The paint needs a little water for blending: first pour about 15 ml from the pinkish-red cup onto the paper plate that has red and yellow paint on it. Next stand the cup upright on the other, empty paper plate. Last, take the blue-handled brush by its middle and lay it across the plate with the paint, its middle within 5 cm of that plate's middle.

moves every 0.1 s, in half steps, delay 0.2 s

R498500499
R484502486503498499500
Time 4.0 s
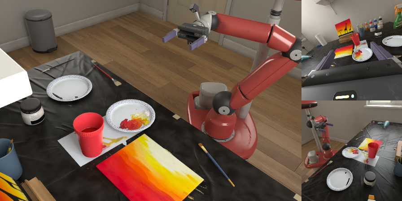C539 R527619481436507423424512564110e644628494

R462506468511498496500
R440510447516496494500
R430510436518494493500
R426512430518494493500e434466506
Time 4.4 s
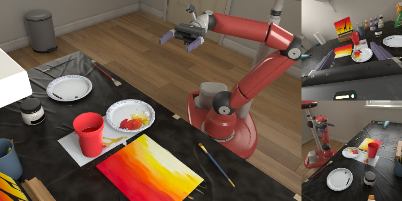C539 R522620476437512423423510564110e642626495

R424514429518494493500e427468503
R424516429518492493500
R424516429518492493500
R424516429520492494500
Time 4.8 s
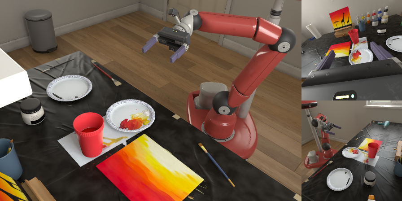C539 R507623462442525422421506561110e628619496

R427518428518492493500
R427520428518490493500
R429522427518490493500
R430526426518490493500
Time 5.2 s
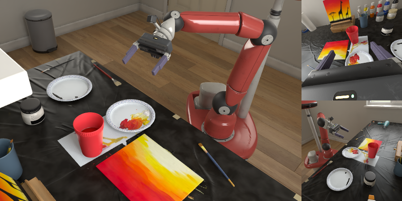C539 R492626447449539423417502556110e610614500

R435528425517490492500
R436530428517490492500
R442534429514490493500
R452534435511492496500
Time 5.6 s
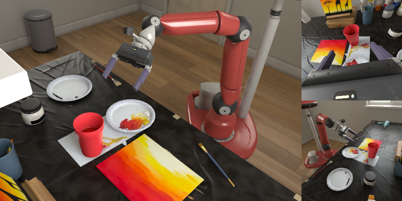C539 R478632431458552425413500549110e587613503

R466532448
R482520466
R494508484
hold
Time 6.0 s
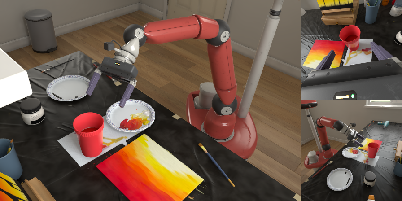C539 R468639419463558427411500545110e567616502

hold
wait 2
R503496503
hold
R503496503
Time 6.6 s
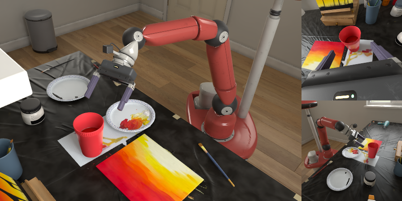C539 R468640418463557427411500545110e566617502

hold
hold
R495514482
R486532461
R477548442e453518488
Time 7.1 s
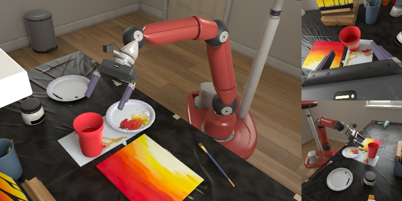C539 R468639418463557427411500545110e566617502

R474552436
R471552437
R473544442
R480534456
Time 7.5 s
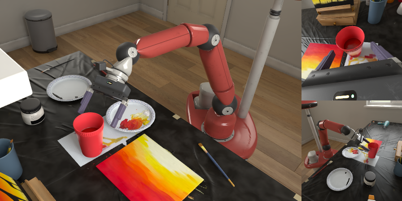C539 R463650406463558427411500545110e558620499

R486524468
R494510484
R497502497
hold
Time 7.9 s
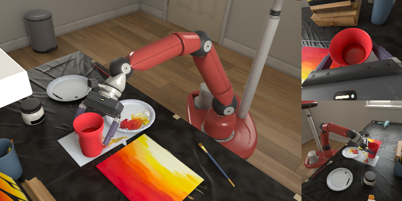C539 R459657397463558427411500545110e550624494

R502498501500500500496
hold
R504498502500500500496
hold
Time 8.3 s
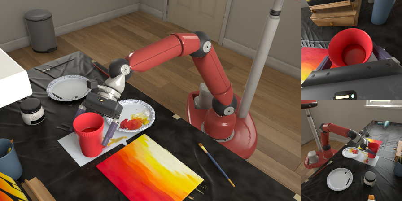C539 R458657397463558427411500545106e549625493

R501496503500500500496
hold
R501498503500500500496
hold
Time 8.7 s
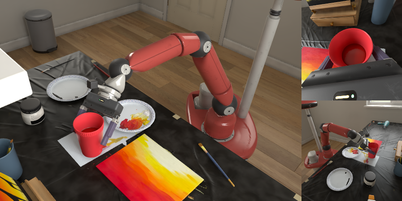C539 R458657397463558427411500545098e549625493

R502498501500500500496
hold
R502498501499500502496
hold
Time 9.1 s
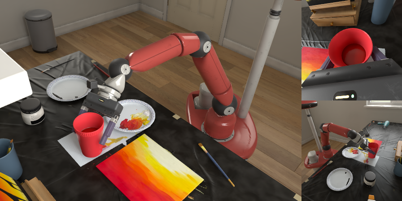C539 R458657397463558427411500545090e549625493

R503496503500500500496
hold
R502498501500500500496
hold
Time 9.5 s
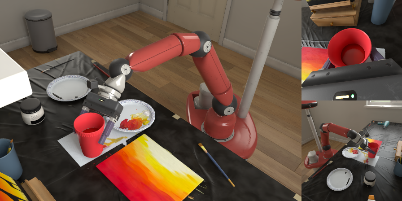C539 R458657397463558427411500545082e549625493

hold
hold
R504488502500500500496
R507470505
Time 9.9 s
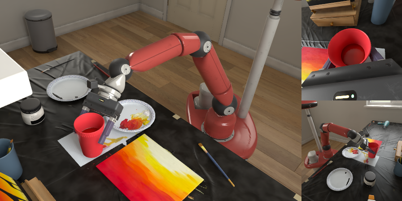C539 R458657397463558427411500545081e549625493

R514454513497506501500
R525450527497518501500
R539456541498528499500
R548470550495532498500
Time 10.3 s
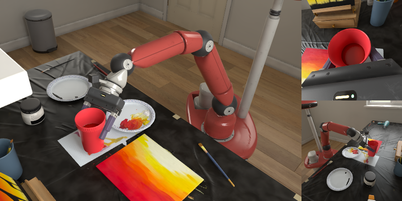C539 R460651399461557428412500548080e551624493

R550484550490532493500
R547494547485530489500
R545498542482526486500
R543500536481524483500
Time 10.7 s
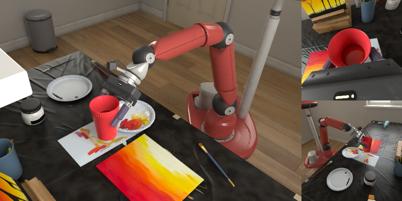C539 R470646408447555436425506566080e569616497

R541500536479522482500
R537504534479522482500
R537504534479522482500
R538506532480520480500
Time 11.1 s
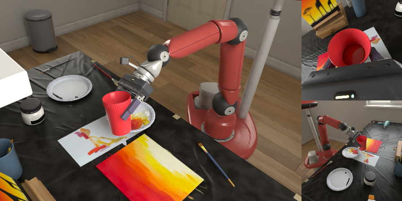C539 R478647415443553437439524576080e583613500

R540506533478514480500
R542506534476506481500
R543504532476502485500
R536504527481500489500
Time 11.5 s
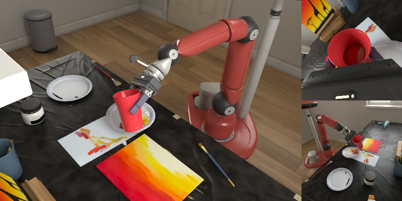C539 R486649422442551436454544577080e593612503

R525502518488500493500
R511502509
hold
hold
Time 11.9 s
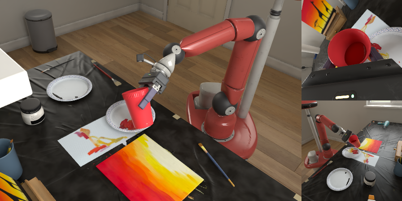C539 R493649427446547431458556571080e601613506

hold
hold
hold
hold
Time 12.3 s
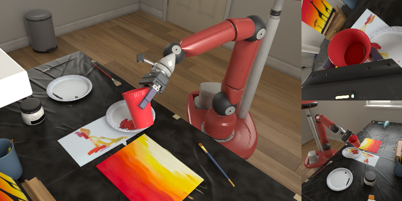C539 R493650427446548431458556571080e602613506

R498500499
hold
R500498500
hold
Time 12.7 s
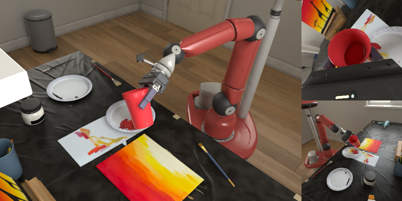C539 R492650427446548431458556571080e601613506

R502498501498500499500
R500500500491500496500
R500500500484500491500
R503502499479498489500
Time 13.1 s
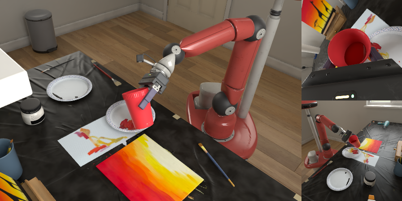C539 R492650427446547430458558570080e601613506

R503504499476500485500
R503506499474500484500
R500506500474500484500
R499506502475500487500
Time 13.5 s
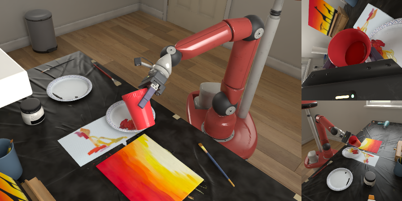C539 R493651426450541423464571561080e600613507

R499506502477500488500
R501506503481500489500
R501506503484500491500
hold
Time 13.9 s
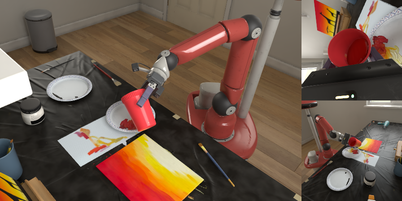C539 R493653426454532417471583548080e598612507

R500500500
hold
hold
hold
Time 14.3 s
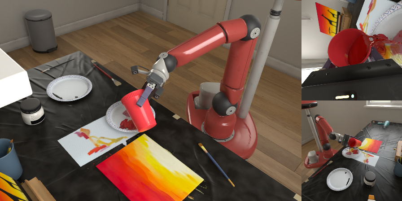C539 R493653427455529416474586544080e597612507

hold
R502496501505500502500
R503492499512500507500
R503488499520500513500
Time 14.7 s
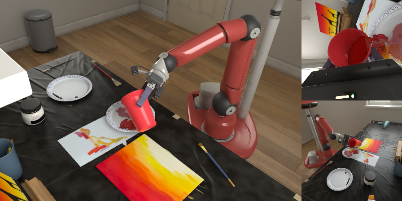C539 R493653427455529416474586544080e597612507

R500488500526500516500e514502493
R500488500530500517500
R496488505531500518500
R483482514531500518500
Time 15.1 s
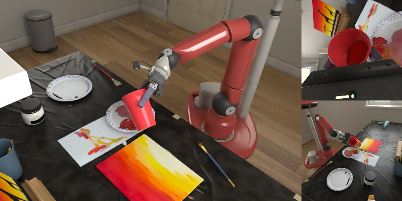C539 R493652426452538421466575557080e599613507

R464480528531500518500
R453482538531500520500
R447486540531500520500
R445488541531500520500
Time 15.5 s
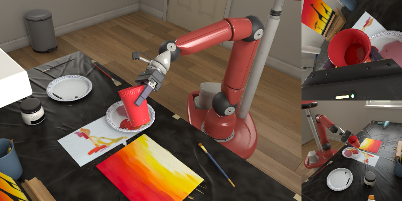C539 R488649430446549431457554572080e599613506

R441488544531500518500
R437488549531500518500
R431488553531500520500
R425490557531496520500
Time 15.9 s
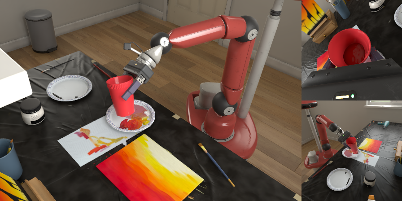C539 R476646439439555443451530582080e594613504

R419490560527494518500
R415492565520494513500
R414494562513494510500
R414496562507492505500
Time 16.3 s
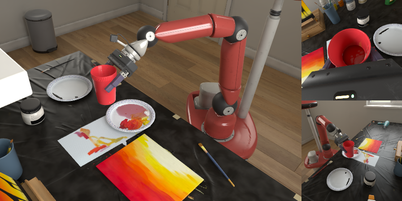C539 R460645451433557453446506584080e584613503

R414498562501492503500
R414502561499494502500
R417506560499494502500e413530523
R423510556500494500500
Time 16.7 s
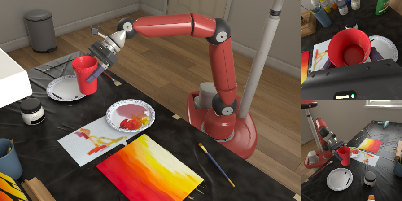C539 R441645464434558452441500581080e568616504

R431514553500494500500
R446516538499496502500
R464516528
R483508514
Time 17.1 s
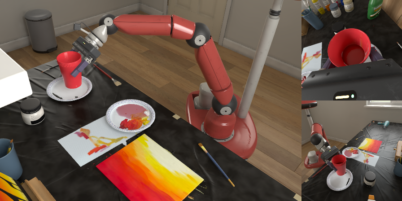C539 R425648475436558449438500578080e551623508

hold
hold
hold
hold
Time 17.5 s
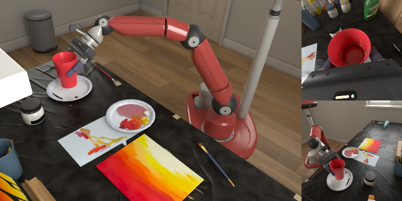C539 R421650477436557449438500578080e546626510

hold
R503498497
R503496497
hold
